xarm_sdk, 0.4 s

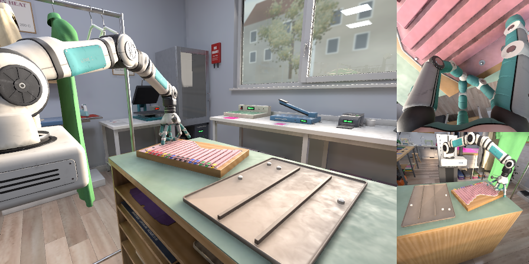R 649 384 38, -3 -8 -100, -27 96 -7, 13, tips 0 -14 133, 104 -33 136, 10 12 133, -8 11 132, -104 -34 136. Base. Camera 108 -492 299, 62 75 -21, 77 -64 -2
arm.set_servo_cartesian([649.0, 384.3, 38.0, -176.0, -3.0, -164.3])
arm.set_gripper_position(72)
arm.move_thumb(0.0, -14.5, 132.9)
arm.move_index(104.0, -33.5, 136.4)
arm.move_middle(9.7, 12.1, 132.7)
arm.move_ring(-8.4, 11.4, 132.1)
arm.move_little(-104.2, -33.7, 136.0)
base.move(0.0, 0.0, 0.0)

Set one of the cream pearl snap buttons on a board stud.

arm.set_servo_cartesian([649.4, 384.9, 34.6, -176.0, -3.0, -164.3])
arm.set_gripper_position(58)
arm.move_thumb(0.0, -13.1, 132.1)
arm.move_index(106.0, -34.2, 135.1)
arm.move_middle(8.7, 12.1, 131.7)
arm.move_ring(-8.1, 10.3, 131.2)
arm.move_little(-106.6, -34.2, 134.3)
base.move(0.0, -0.2, 0.0)
